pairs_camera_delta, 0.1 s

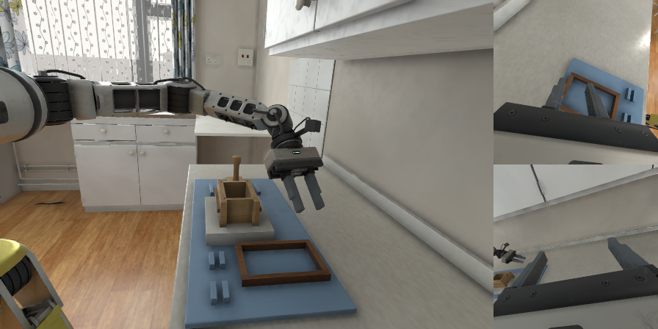R -146 12 -82, 96 3 29, 26 33 -91, 110. L 123 79 554, 25 86 -45, -93 7 -37, 36. Base. Camera 370, 5 -95 -31

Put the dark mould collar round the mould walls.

R: position x=+0 y=+0 z=+0 | L: position x=+13 y=+31 z=+3 rotation rx=-0.3 ry=+8.4 rz=+2.5 | base forward=+0 left=+0 turn_left=+0.0
